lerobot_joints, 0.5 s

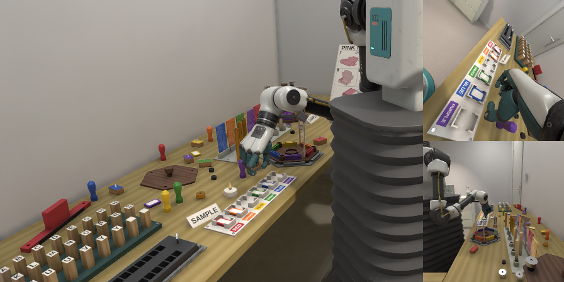R joints -17 12 133 27 -79 -34, 326 -208 46, 8 -9 -99, 74 67 0, 23, tips 17 21 106, 17 73 107, 6 43 74, -10 40 66, -21 39 60. Torso joints 385. Base. Camera 625 921 546, -14 -94 -32, -98 18 -10
{"j1.pos": -17.3, "j2.pos": 12.1, "j3.pos": 133.0, "j4.pos": 27.1, "j5.pos": -79.2, "j6.pos": -33.7, "grip.pos": 24, "thumb_x.pos": 16.8, "thumb_y.pos": 20.7, "thumb_z.pos": 106.3, "index_x.pos": 16.8, "index_y.pos": 73.2, "index_z.pos": 107.3, "middle_x.pos": 6.4, "middle_y.pos": 43.4, "middle_z.pos": 74.4, "ring_x.pos": -9.7, "ring_y.pos": 40.1, "ring_z.pos": 66.1, "little_x.pos": -21.4, "little_y.pos": 39.0, "little_z.pos": 59.7, "t1.pos": 384.6, "forward.pos": 0.0, "left.pos": 0.0, "turn_left.pos": 0.0}

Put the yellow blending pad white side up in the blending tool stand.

{"j1.pos": -6.4, "j2.pos": 38.1, "j3.pos": 122.5, "j4.pos": 45.8, "j5.pos": -71.7, "j6.pos": -13.5, "grip.pos": 23, "thumb_x.pos": 16.3, "thumb_y.pos": 21.3, "thumb_z.pos": 106.6, "index_x.pos": 16.8, "index_y.pos": 73.2, "index_z.pos": 107.1, "middle_x.pos": 6.4, "middle_y.pos": 43.4, "middle_z.pos": 74.5, "ring_x.pos": -9.8, "ring_y.pos": 40.0, "ring_z.pos": 65.8, "little_x.pos": -21.4, "little_y.pos": 39.1, "little_z.pos": 59.8, "t1.pos": 384.6, "forward.pos": 0.0, "left.pos": 0.0, "turn_left.pos": 0.0}
